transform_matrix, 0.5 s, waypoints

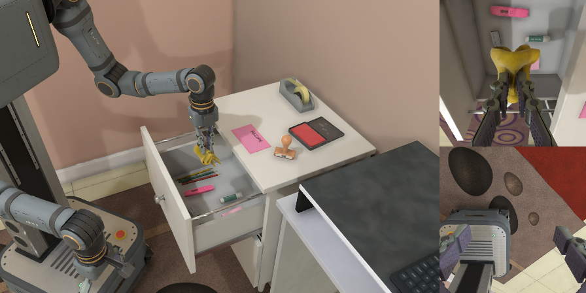R 423 -217 184, 0 0 -100, 0 -100 0, 106. L 472 248 276, 8 -7 -99, 66 75 0, 10. Camera 870 -521 1048, -31 68 -67, 91 41 0
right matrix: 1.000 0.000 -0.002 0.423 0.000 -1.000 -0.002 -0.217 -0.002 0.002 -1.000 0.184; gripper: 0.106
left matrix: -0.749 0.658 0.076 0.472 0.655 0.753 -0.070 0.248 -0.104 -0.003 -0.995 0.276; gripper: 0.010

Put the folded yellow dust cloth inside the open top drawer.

right matrix: 1.000 0.000 -0.001 0.423 0.000 -1.000 -0.001 -0.217 -0.001 0.001 -1.000 0.184
left matrix: -0.753 0.658 0.000 0.477 0.658 0.753 0.001 0.252 0.001 0.001 -1.000 0.090; gripper: 0.006
